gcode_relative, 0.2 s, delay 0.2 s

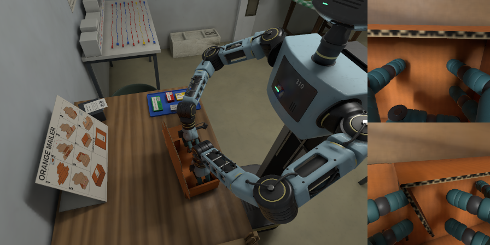R 434 -69 33, -6 34 -94, -15 93 35, 34, tips 18 -25 109, 19 25 110, -19 25 110, -19 -25 109. L 429 63 18, 1 -5 -100, -16 99 -5, 46, tips 19 28 131, 19 -34 131, -19 21 85, -19 34 131. Base. Camera 581 470 897, -13 -63 -76, -98 19 0

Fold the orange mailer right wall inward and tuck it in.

T1 G91 G1 X2.3 Y-6.5 Z7.4 A-1.1 B-0.1 C0.1 S33.6
T1 M100 (thumb) -0.1 -0.2 1.1
T2 G91 G1 X0.3 Y0.1 Z-0.2 A0.0 B0.0 C0.0 S47.2
T2 M100 (thumb) 0.3 0.9 1.8
T2 M100 (ring) 0.0 -0.9 0.1
